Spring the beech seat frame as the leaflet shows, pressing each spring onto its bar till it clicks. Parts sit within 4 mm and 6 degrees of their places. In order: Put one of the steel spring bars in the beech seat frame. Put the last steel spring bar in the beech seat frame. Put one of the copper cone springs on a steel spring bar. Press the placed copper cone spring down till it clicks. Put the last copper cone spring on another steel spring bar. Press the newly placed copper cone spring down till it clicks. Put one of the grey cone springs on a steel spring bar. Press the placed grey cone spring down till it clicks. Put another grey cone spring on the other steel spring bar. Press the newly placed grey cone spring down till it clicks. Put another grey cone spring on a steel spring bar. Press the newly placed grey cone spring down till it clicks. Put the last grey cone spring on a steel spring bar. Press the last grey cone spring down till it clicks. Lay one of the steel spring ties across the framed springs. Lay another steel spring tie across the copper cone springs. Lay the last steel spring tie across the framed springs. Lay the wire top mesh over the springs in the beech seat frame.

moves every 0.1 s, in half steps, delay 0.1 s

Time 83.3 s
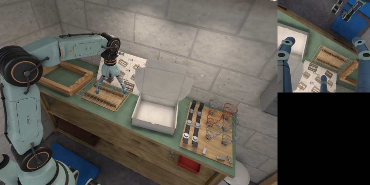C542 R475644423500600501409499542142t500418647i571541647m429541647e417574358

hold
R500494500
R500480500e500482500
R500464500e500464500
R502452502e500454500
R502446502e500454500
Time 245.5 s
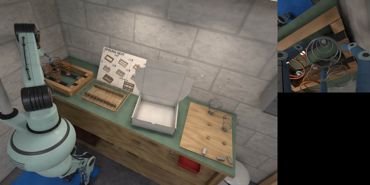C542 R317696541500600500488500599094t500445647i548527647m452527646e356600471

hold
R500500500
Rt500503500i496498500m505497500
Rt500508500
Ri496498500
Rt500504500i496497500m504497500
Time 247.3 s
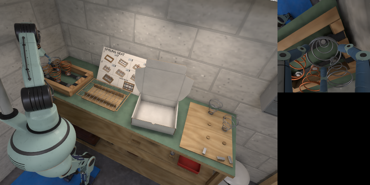C542 R317697541499600501488499599077t500454646i540523646m460523646e357600472

R500526498
hold
hold
R500508500m501500502
R504492499t500493501i505503502m495504502
R520478491t500482500i514508501m485509501
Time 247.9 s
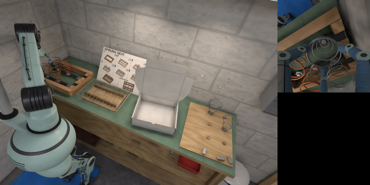C542 R317697540499600500488500599077t500454647i540524646m460523647e357600471

R542470480t500485500
R570478468t500492499i508505499m491505499
R587494459i502501499m498501499
R594500456m501499499
R594500456
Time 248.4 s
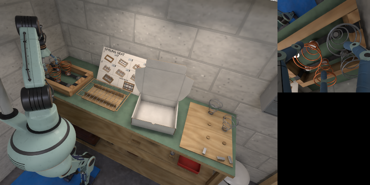C542 R336693532499600500488500599106t500440646i552531647m447531647e368586465

R596498454
R596498454
R596500454
R594502456
R594500456
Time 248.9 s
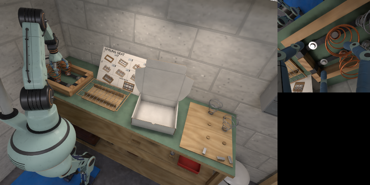C542 R363693520499600500488500599105t500440646i552530647m448530646e382575456

R594500456
R594500454
R594500454
R594500456
R594500456498500500500
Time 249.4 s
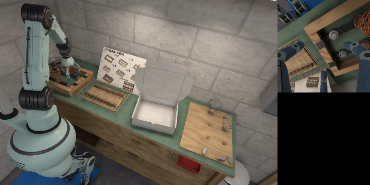C542 R389693508499600500488500599105t500440646i552530647m448530646e393568447

R594500456
R594500456
R594500456
R594500454
R596500454
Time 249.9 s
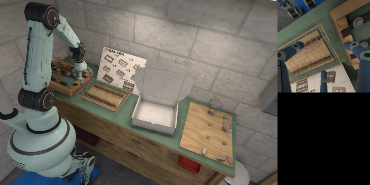C542 R412693497499600500488500599105t500440646i552530647m448530646e401565442

R596500456
R594502456
R592502458
R589500459
R581500462
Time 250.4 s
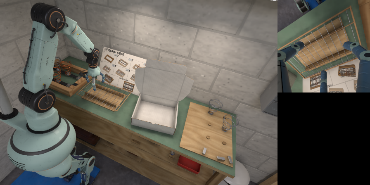C542 R440693484499600500488500599105t500440646i552530647m448530646e411565436

R561502471
R539502482
R519500493
hold
R500500500
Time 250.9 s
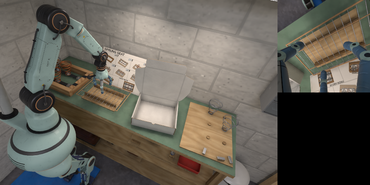C542 R450693480499600500488500599105t500440646i552530647m448530646e415565435

R500500500
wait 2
B500498500
B500495500
B500493500
B500491500
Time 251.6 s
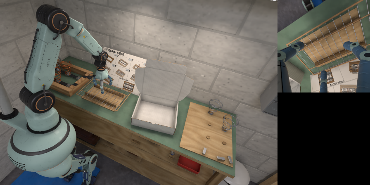C542 R451693479500600500488500599105t500440646i552530647m448530646e416565435

B500489500
B500488500
B500486500
B500484500
B500482499
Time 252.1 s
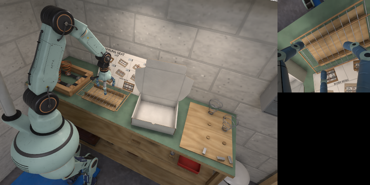C542 R457693477500600500488500599105t500440646i552530647m448530646e422565432

B500481499
B500479500
B500477500
B500476500
B500475500
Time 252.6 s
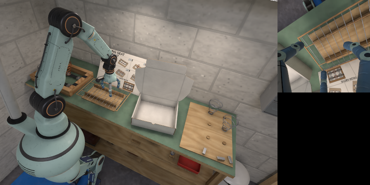C542 R468693471500600500488500599105t500440646i552530647m448530646e434565427

B500472500
B500471499
B500470499
B500469500
B500468500
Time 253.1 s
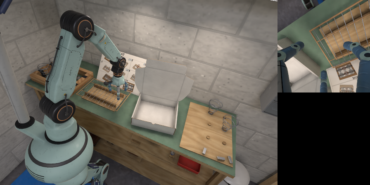C542 R481693466500600500489500599105t500440646i552530647m448530646e445565421

B500467500
B500465500
B500464500
B500463499
B499462499
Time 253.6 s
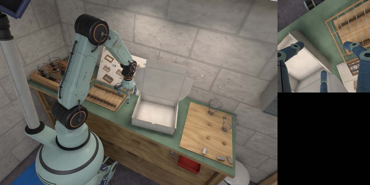C542 R500693457500600500489500599105t500440646i552530647m448530646e466565412

B499462499
B500461500
B500461500
B500461500
B500460499
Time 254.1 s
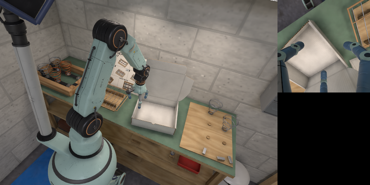C542 R519693448500600500489500599105t500440646i552530647m448530646e485565403

B500459499
B500459500
B500459500
B500460499
B500460499
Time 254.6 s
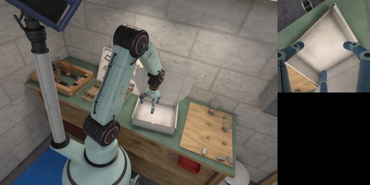C542 R537693439500600500489500599105t500440646i552530647m448530646e502565395

B500460500
B500460500
B500460500
B500461499
B500461499
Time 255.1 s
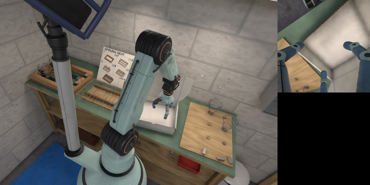C542 R557693430500600500489500599105t500440646i552530647m448530646e522565386

B500461500
B500462500
B500463500
B500465499
B500465499
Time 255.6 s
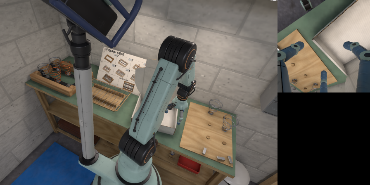C542 R576693421499600500489500599105t500440646i552530647m448530646e540565377

B500467500
B500468500
B500469500
B500470500
B500471500
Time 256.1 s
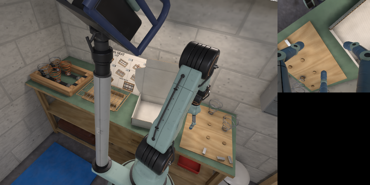C542 R593693413500600500489500599105t500440646i552530647m448530646e557565369

B499473499
B499475499
B500476500
B500478500
B500479500
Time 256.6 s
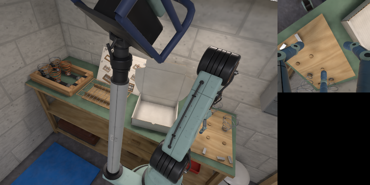C542 R606693407500600500489500599105t500440646i552530647m448530646e570565363

B500480500
B500482500
B500485499
B500487499
B500488500
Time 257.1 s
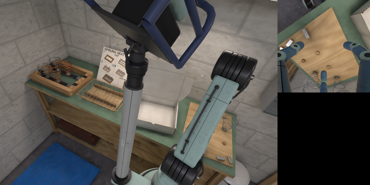C542 R615693402499600500490500599105t500440646i552530647m448530646e579565358

B500489500
B500491500
B500494500
B500496500
B500498500
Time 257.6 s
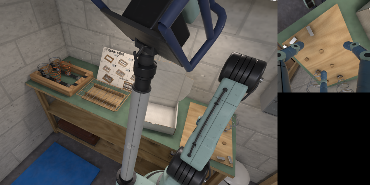C542 R620693400500600500490500599105t500440646i552530647m448530646e585565356

hold
hold
R508500515
R519500533
R534500554
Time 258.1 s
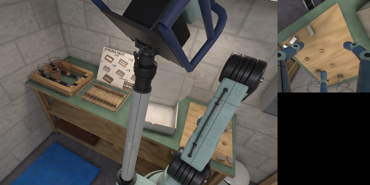C542 R621693401500600500490500599105t500440646i552530647m448530646e585566356

R543500572
R550502581
R553502585
R553500587
R553500589
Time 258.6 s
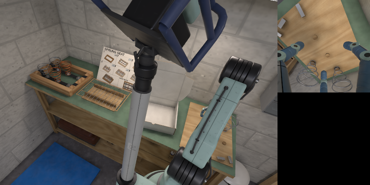C542 R633693420499600499490501599105t500440646i552530647m448530646e593575368

R553500589
R553502587502500498500
R553502587
R553500587
R552500583
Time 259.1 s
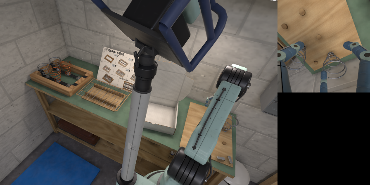C542 R648693447499600499489501599105t500440646i552530647m448530646e604598384

R547500576
R533500558
R522502538
R511500518
hold
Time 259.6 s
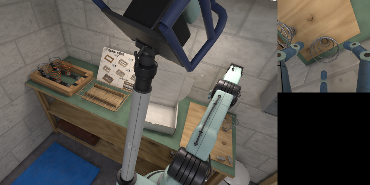C542 R657693462499600499489500599105t500440646i552530647m448530646e609618391

hold
hold
R500510500
R498522502
R498532502500500498500
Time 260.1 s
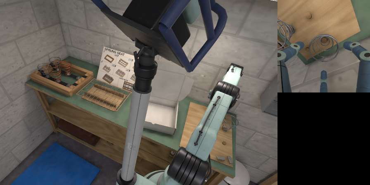C542 R657694462500600500489500599105t500440646i552530647m448530646e609619392

R498534502
R498530502
R500524500
hold
R500504500
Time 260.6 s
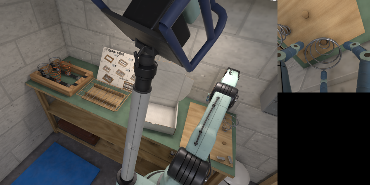C542 R657702463500600500489500599105t500440646i552530647m448530646e609622393

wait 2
Rt500505500i495497500m505497500
Rt500501500i498499500m502499500
Rt500503500i495497500m505497500
Rt500508500i496497500m505497500
Ri496497500
